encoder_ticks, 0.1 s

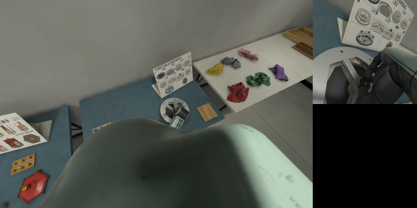R joints 62 -7 110 17 -68 -30, 350 -357 838, 1 -5 -100, 83 -56 4, 13, tips 22 33 129, 24 77 131, 8 53 81, -13 50 72. Torso joints 717. Base. Camera 86 -30 1678, 41 -22 -89, -47 -88 0
2756,1972,3295,2244,1280,1704,13,22,33,129,24,77,131,8,53,81,-13,50,72,717,0,0,2048

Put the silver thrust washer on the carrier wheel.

2756,1971,3288,2246,1289,1701,0,22,35,128,24,73,129,8,53,81,-13,49,73,717,0,0,2048
